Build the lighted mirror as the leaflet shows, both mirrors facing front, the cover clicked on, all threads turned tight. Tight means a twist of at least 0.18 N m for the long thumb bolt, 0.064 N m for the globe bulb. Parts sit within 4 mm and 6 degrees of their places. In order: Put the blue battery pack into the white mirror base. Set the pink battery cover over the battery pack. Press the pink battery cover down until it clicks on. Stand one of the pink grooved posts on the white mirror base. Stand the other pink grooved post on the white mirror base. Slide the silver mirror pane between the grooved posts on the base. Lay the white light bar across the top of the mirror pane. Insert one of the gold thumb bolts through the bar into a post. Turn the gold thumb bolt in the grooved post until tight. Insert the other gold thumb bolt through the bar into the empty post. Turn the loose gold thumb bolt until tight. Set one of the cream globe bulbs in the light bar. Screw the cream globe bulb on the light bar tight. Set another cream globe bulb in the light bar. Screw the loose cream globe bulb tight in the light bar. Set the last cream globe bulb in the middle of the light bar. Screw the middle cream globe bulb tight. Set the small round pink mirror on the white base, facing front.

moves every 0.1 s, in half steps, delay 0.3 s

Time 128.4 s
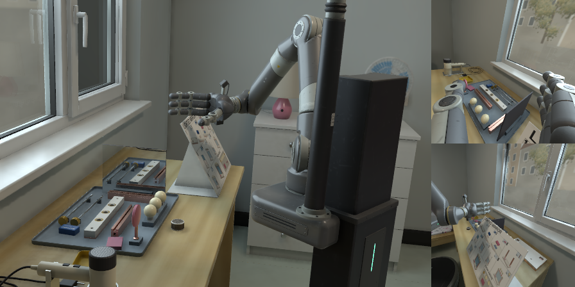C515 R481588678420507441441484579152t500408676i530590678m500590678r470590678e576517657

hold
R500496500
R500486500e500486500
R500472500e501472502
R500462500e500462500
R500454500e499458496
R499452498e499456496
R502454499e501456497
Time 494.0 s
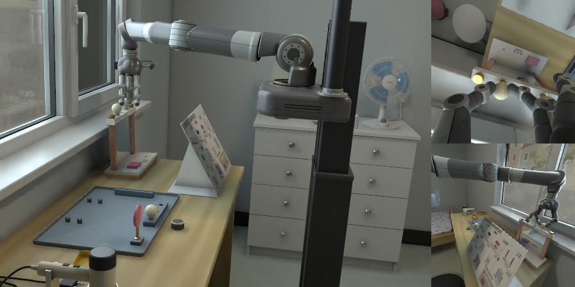C515 R414597783500600500514500401021t500473675i530607670m500518676r470608669e474526704

R496500498t500501500i500505497m500503501r500503498
Rt500495501i500513491m500511502r500508495
R496498498500500500500t500491501i500515489m500516502r500510493
R496496498500496500500t500490500i500513490m500514501r500510493
R496498498502478500500t500493500i500508493r500508494
R500500500502456500500r500509492
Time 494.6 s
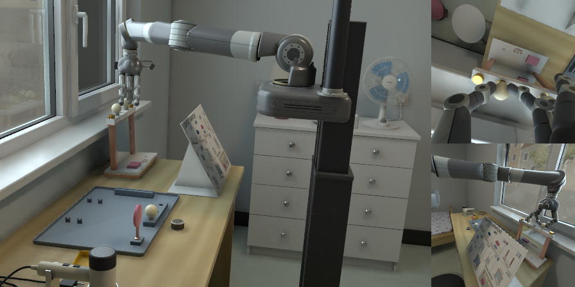C515 R414597783500600500514500401027t500472676i530614666m500522677r470612667e474526705

R502498500500430500500t500499500r500505495
R502498502500408498500i500504496r500503497e504488504
R500500500500400500500i500503497r500504496
R500500500500400500500
R500498500500398500500
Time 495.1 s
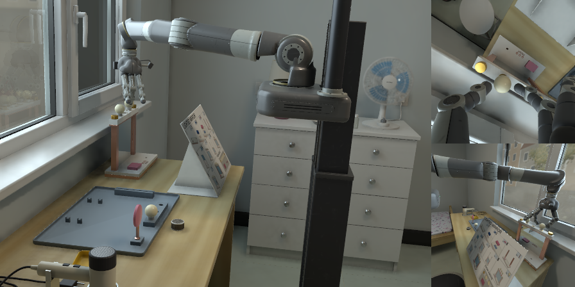C515 R413596783500600500554500416046t500464676i530621660m500534678r470622659e474523705

R500500500500398500500r500504496
R500500500500400500500i500503497e504486502
R500498500500398500500
R500498500500398500500
R500500500500400500500i500503497
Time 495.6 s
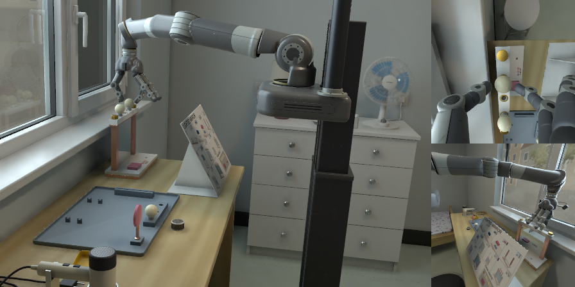C515 R413596783500600500600500499046t500464676i530620661m500534678r470622659e475518706

R500500500500400500500i500503497
R500498500500398500500i500506494e506488506
R500498500500398500500
R500500500500398500500
R502500500500398500500
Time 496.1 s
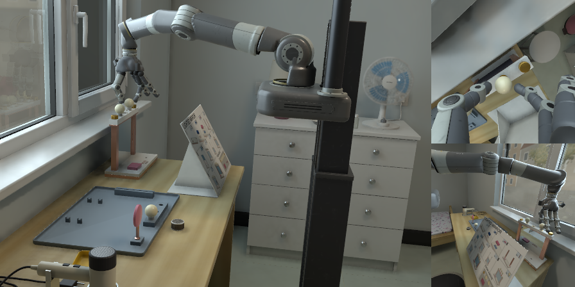C515 R413596783500600500556500583046t500464676i530617663m500534678r470622659e477514709

R502500500500400500500
R500498498500400500500
R500500500500398500500
R500500500500398500500e505494512
R500500500500400500500
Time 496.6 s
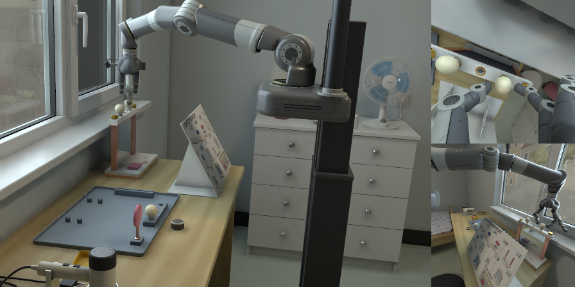C515 R413596783500600500462500593046t500464676i530619662m500534678r470622659e479509712

R500498500500398500500
R500498500500398498500
R500500500500400498500
R500502500500398500500
R500500500500398500500
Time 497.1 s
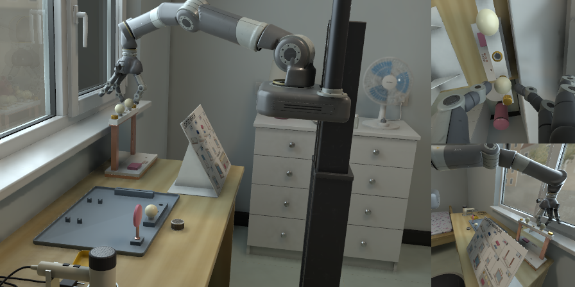C515 R413596783500600500402500519046t500464676i530619662m500534678r470622659e482506715

R502498500500404500500e506492506
R500500500500422500500
R500500498500444500500
R500500500500470500500
hold
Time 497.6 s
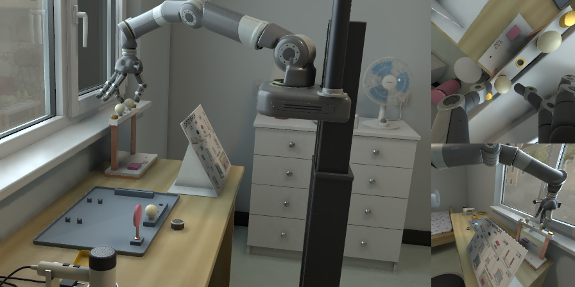C515 R413596783500600500427500432046t500464676i530619662m500534678r470622659e484504718

R500500500500500500500
hold
hold
R500504500
R500508500
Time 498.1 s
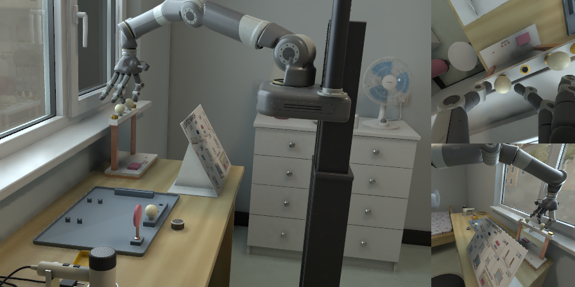C515 R413596783500600500442500419046t500464676i530619662m500534678r470622659e485504719

R500510500
R500510500
R500508500
hold
hold
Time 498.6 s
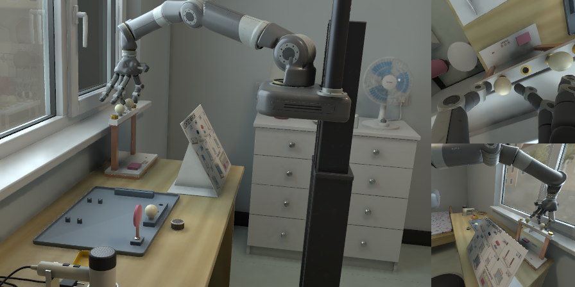C515 R413598783500600500442500419046t500464676i530619662m500534678r470622659e484505719

hold
Rt500505500m500495500r500502498
hold
R500500500500502500500t500505500
Rt500505500m500496500r500503497
Rt500499500m500496500
R500500498500504500500t500501500m500499500
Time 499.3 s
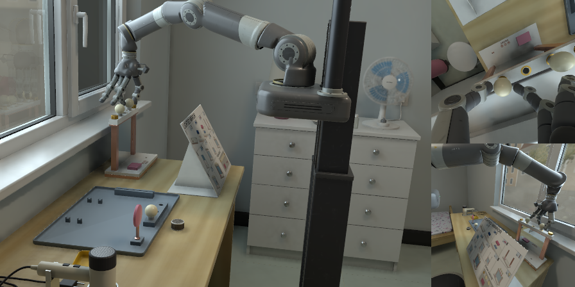C515 R413599783500600500442500419039t500468676i530619662m500530678r470621660e484505719

R500502498500524500500t500504499i500505496m500495499r500503497
R500502500500546500500t500508498i500501499m500492497r500499500
R500500500500572500500t500509498i500496503m500489497r500495504
R500500498500594500500i500492506r500493505
R500500498500604500500t500509498i500493505m500489497r500495504
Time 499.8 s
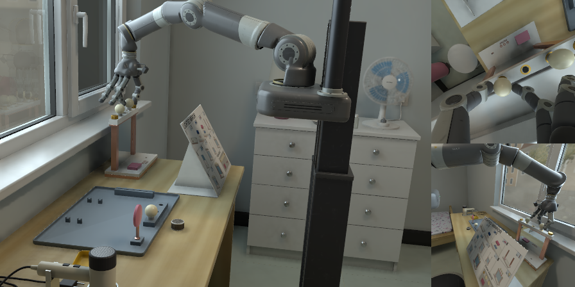C515 R413599783500600500431500428036t500468676i530620661m500528678r470620661e484505718

R500500498500604500500i500497502r500497502e489512485
R500500498500604500500i500499500r500499500
R500500498500602500500t500508498
R500500498500602502500r500496502
R500500498500604502500i500504497r500493504e489512483
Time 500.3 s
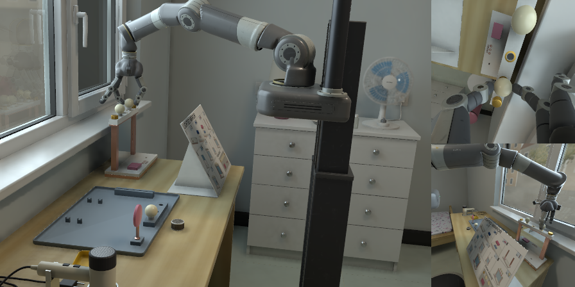C515 R413599783501600500401501511034t500470676i530607671m500527678r470609670e481508715

R500500498500604500500r500492504
R500500498500604500500
R498500498500604500500r500495502
R498500498500604500500r500495502
R500500498500602502500
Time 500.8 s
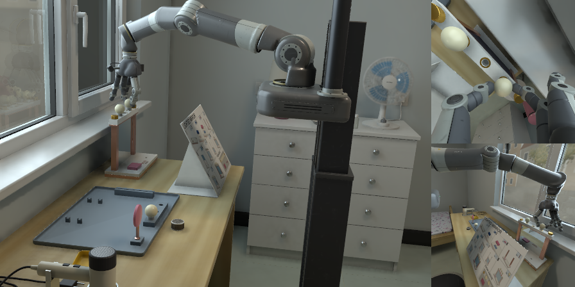C515 R413599783500600500456500590034t500470676i530602674m500528678r470601674e479512711

R500500498500604502500
R498500498500604500500e491520488
R498502498500602500500
R500502498500602500500
R500500500500604500500
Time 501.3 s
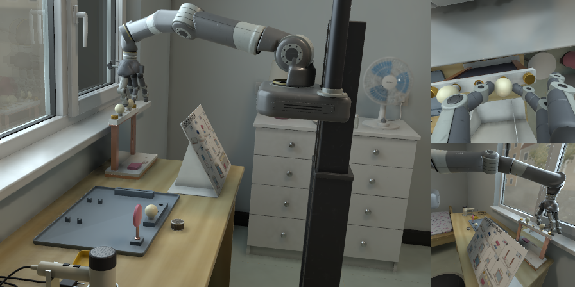C515 R413599783499600500552500585034t500471676i530602674m500528678r470595676e477515708

R500500500500602500500e495520490
R500502498500598500500
R500502498500598500500
R500500498500600500500
R500500498500600500500
